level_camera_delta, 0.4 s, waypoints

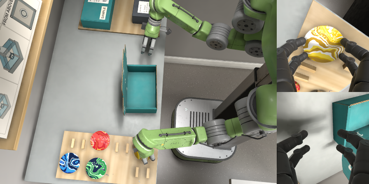R 40 1186 668, -20 91 -37, -12 -40 -91, 59, tips 18 -38 146, 18 37 146, -18 38 146, -18 -38 146. L 21 1254 166, -1 100 0, 40 1 -91, 69, tips 18 43 147, 18 -42 147, -18 -42 147, -18 45 146. Base. Camera 1287, 0 94 34, 100 0 0

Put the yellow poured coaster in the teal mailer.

R500500499500500500501i500500500m500499500r500499500 L500456513500502500485t500490499i500520497m500523496r500475496 B500500500
